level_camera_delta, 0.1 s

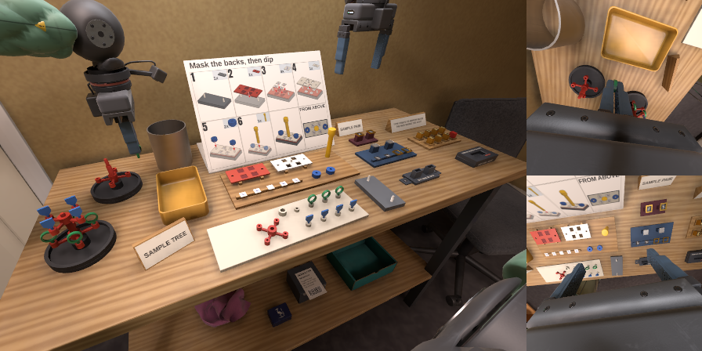R 228 125 624, 0 100 0, 88 0 48, 110. L -272 249 450, 0 100 0, 41 0 -91, 5. Camera 392, 0 58 81, 100 0 0

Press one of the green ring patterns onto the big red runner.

R500500500500500500500 L447500508500500501495
